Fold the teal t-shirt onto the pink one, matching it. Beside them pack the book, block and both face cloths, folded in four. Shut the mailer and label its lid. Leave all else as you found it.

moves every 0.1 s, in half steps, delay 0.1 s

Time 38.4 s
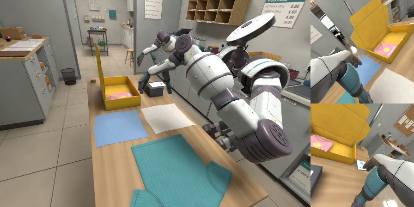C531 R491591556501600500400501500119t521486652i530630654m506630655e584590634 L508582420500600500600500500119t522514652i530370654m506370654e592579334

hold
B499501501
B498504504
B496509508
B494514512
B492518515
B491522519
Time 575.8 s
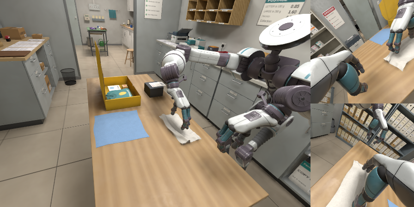C531 R542618408501600498539498408113t521491653i530625655m506625655e558558539 L579601349491600498598509519037t521470653i530413655m506413655e713573310

Rt500497499i500503499
hold
R502506500
R504514500
R506518502
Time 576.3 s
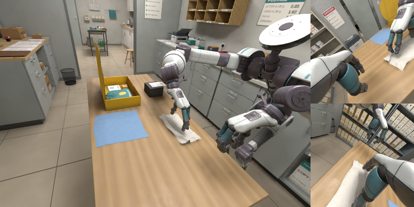C531 R543618408501600498539498408119t521486652i530626655m506630655e558558539 L579601349491600498598509519037t521470653i530413655m506413655e713573310

R506520502
R504518500
R502516500
R502516500e500500500
R502516500
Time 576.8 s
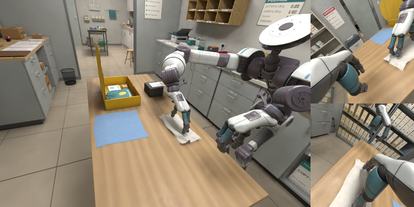C531 R544623408501600498539498408119t521486652i530626655m506630655e558561540 L579601349491600498598509519037t521470653i530413655m506413655e713573310

R500516500
R500516500
R500514500
R500510500
R500504500500508500500
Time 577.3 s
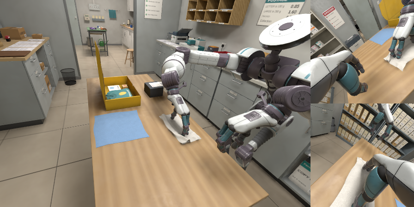C531 R544627408501600498539498408119t521486652i530626655m506630655e558562540 L579601349491600498598509519037t521470653i530413655m506413655e713573310

R500504500500520500500
R498504500500526500500t501500500
R496504500500528500500e503470514
R496504498500530500500m500499500
R496504498500532500500
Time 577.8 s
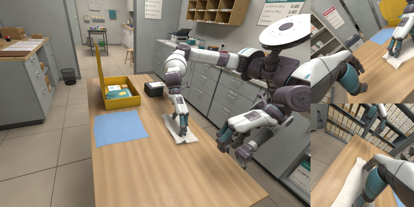C531 R543627408500600498520498402119t521486651i530626655m506631654e558558542 L579601349491600498598509519037t521470653i530413655m506413655e713573310

R494504498500530500500
R494504498500530500500t502501501
R494504498500530500500
R494504500500530500500t502502500m499498500e504464496
R496504498500530500500
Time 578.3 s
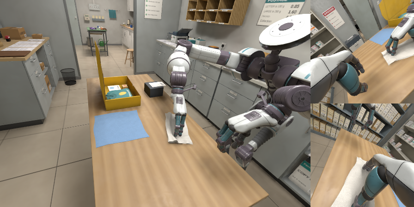C531 R542627407500600498492498400119t521485651i530626655m506631654e559551544 L579601349491600498598509519037t521470653i530413655m506413655e713573310

R496504498500530500500t502502501
R494502498500530500500t501502501
R496504498500532500500e505470490
R496504498500532500500m500500501
R498504498500530500500 L500500500
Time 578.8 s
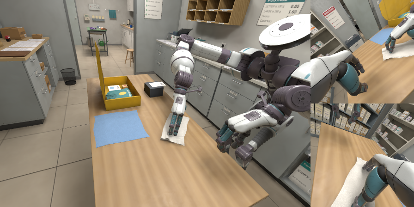C531 R541627407500600498464498407119t521486652i530626655m505630654e560542542 L579601349491600498598509519037t521470653i530413655m506413655e713573310

R496504500500530502500
R496504500502530502500
R498504498502530500500e501488486
R498504498500530500500
R498504500500530500500t501501500
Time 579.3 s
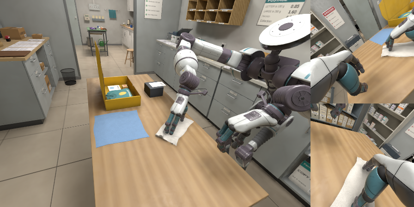C531 R540627406499600499442498418119t522487652i530626655m506630655e561539540 L579601349491600498598509519037t521470653i530413655m506413655e713573310

R498504500500530500500
R498504498502530500500e499494476
R498504498502530500500t501501500
R500504498502532500500t501502500
R498504500502532500500t500503500
